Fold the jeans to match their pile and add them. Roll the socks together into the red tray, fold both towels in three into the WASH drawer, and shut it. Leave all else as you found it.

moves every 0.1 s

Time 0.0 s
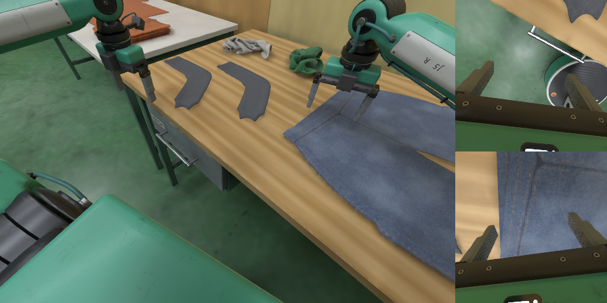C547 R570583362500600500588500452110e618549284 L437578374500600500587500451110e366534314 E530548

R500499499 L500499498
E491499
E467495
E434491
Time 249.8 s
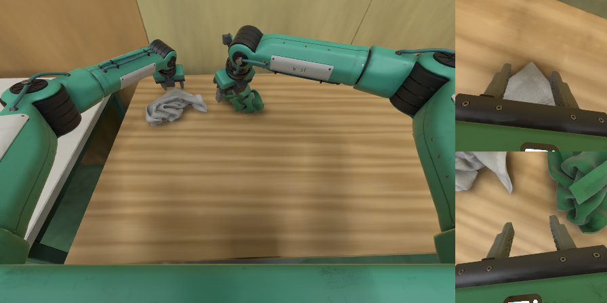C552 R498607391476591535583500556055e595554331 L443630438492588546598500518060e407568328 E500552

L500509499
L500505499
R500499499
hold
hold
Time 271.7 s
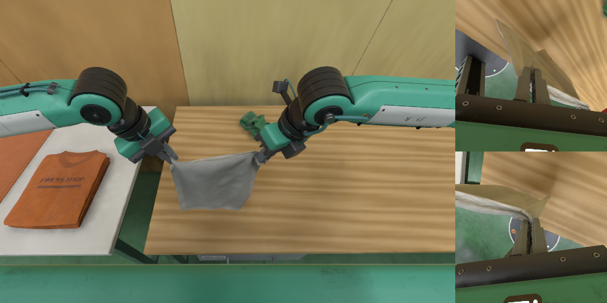C552 R522602323469594511584522549004e632556311 L468602323531594512576468556005e360559295 E500552

R501516482497500500500 L500516482
R501513485497500500500 L500513485498501501500
R501509489 L499509489498501500500
R501505494499500499500 L499505493
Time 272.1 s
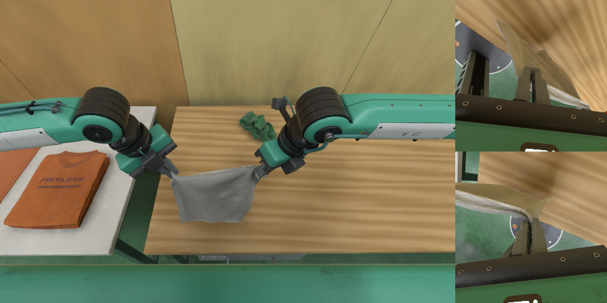C552 R522609316468595507584524549004e632559310 L468609316531595508577470557005e359562294 E500552

hold
hold
hold
R501506504 L500506503500500501500e503499503
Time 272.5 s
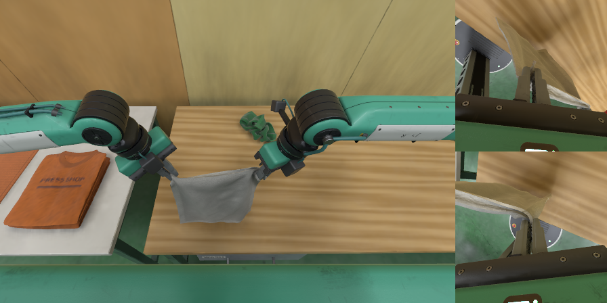C552 R522609316469595506584524549004e632559310 L468609315532595507577470557005e359562294 E500552

R501514508e500505500 L500514508
R501522512501501500500 L500521513501500501500
R501525516 L499525516
R501527518502501500500 L499527517501500501500
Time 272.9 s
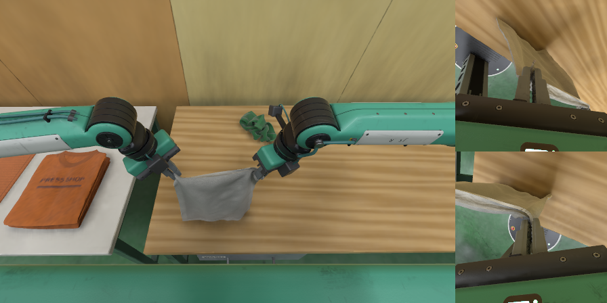C552 R522617320469595507584524549004e632563310 L468617320531595508577470557005e360565295 E500552

R502527518 L499527518502500501500
R502526518 L499526518
R502525519502500499500 L499525519502500500500
R501525521 L499525521
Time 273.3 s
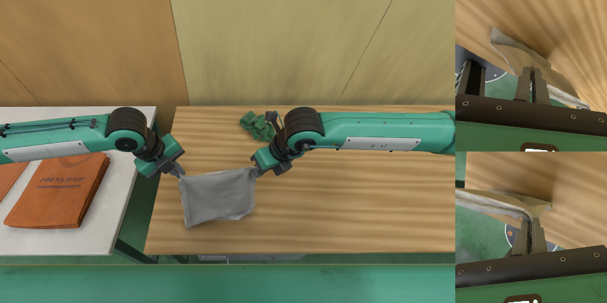C552 R522628328469594509584523549004e631569310 L468627328531594510576468556005e361570296 E500552

R501525522 L499525521501500501500
R501524522501501500500 L499524522e508508508
R502524523 L499524522501500501500e508507508
R502523523502501500500 L499523523502500501500
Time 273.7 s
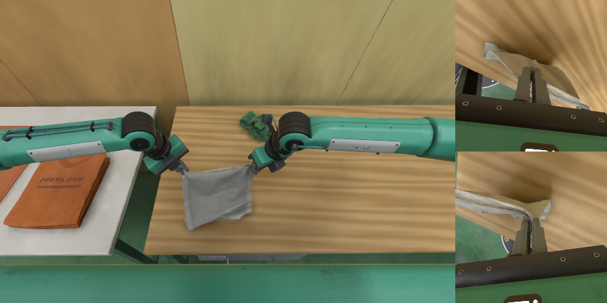C552 R522636336469594510584523550004e629573311 L468636336531594511576468556005e364574298 E500552

R502522523 L498522524
R502522524e491505506 L498522524
R502522524501501499500e491506506 L498522524501500501500
R502522525502501499500 L498522524502500501500
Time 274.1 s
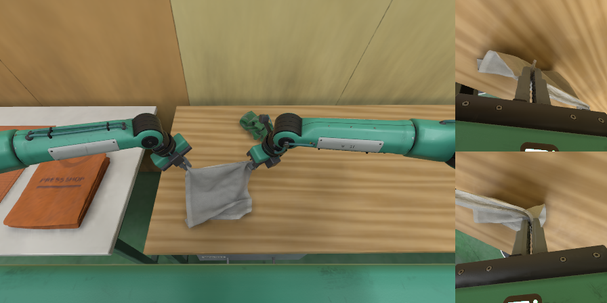C552 R522646347468594512584522550004e626576313 L467646347531594513576467556005e367578301 E500552

R502522524 L499522524
R502521524 L498521523
R502521524 L498521523
R502522524 L498522524501500501500
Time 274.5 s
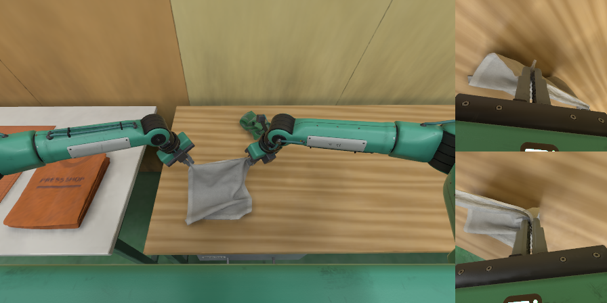C552 R521655357468594513584522550004e622580315 L467655357531594514576467556005e372582303 E500552

R503521524 L499521524e514508510
R503521524502501500500 L498521524e515507511
R503521524 L498521524501500501500
R502521524 L498521524
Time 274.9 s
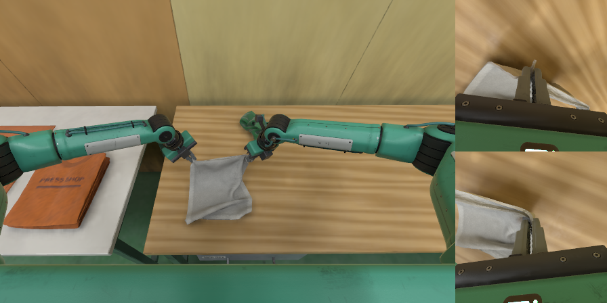C552 R521664367468594514584521550004e617584316 L468664367531594515576466556005e377585307 E500552

R502521525 L498521524501500501500
R502522525501500499500 L497521524
R503521524 L497521524
R503521525501501499500 L498522524501501501500
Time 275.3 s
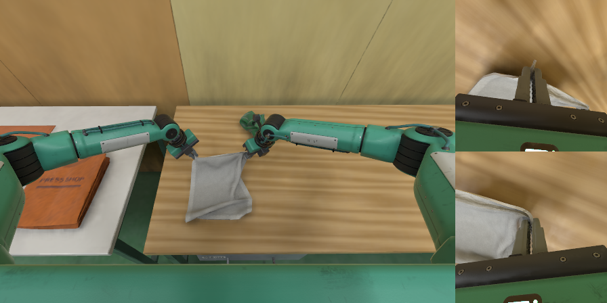C552 R521671376468594514584521550004e610589319 L467671376531594515576466556005e384590310 E500552

R503521524 L498522524502500501500
R503522524502501499500 L497521524e523510510
R503521524 L497522523
R503520522 L497520522
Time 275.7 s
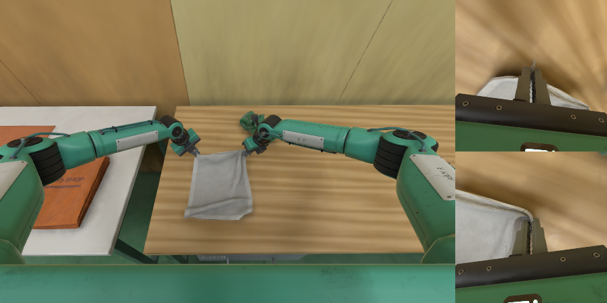C552 R521681388468594516584520550004e602594321 L467681387532593516575465555005e392595314 E500552

R503518519 L497518518501500501500
R503515515 L497514515
R503511511 L497511510
R504506506 L498506505
